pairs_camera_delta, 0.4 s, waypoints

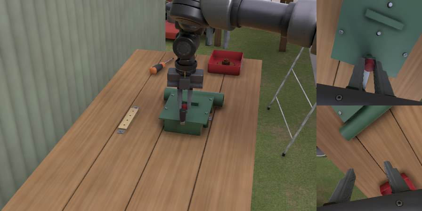R 218 -228 1435, 1 87 49, -78 -30 54, 54. L 86 -3 1278, 0 87 50, 99 6 -12, 18. Base. Camera 721, -1 -87 -49

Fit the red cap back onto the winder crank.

R: position x=-1 y=+0 z=+0 | L: position x=-1 y=-5 z=-4 rotation rx=-0.3 ry=+0.0 rz=-0.1 grip=-17 | base forward=+0 left=+0 turn_left=+0.0
